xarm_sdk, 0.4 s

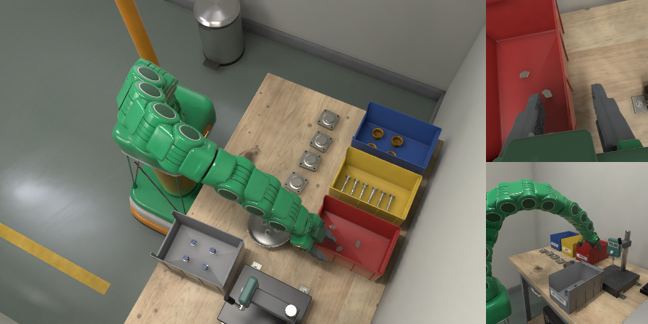R 747 -184 1029, 61 1 -79, 1 -100 -1, 52. Camera 786 -539 2417, -24 32 -91, 89 46 -8
arm.set_servo_cartesian([746.8, -183.6, 1028.8, -179.6, -37.7, 0.3])
arm.set_gripper_position(469)

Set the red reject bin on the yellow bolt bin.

arm.set_servo_cartesian([774.5, -182.9, 990.2, -179.8, -37.9, 0.2])
